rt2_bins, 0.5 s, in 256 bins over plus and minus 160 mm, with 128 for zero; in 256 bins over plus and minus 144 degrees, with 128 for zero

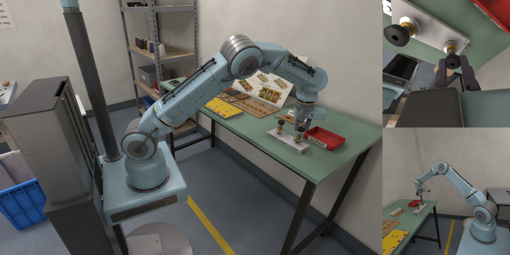R 666 -93 944, 0 -1 -100, 79 -61 0, 24. Base. Camera 24 -607 1386, 29 81 -52, 93 -36 -3

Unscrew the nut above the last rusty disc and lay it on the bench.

0 125 120 137 128 128 120 204 128 128 128
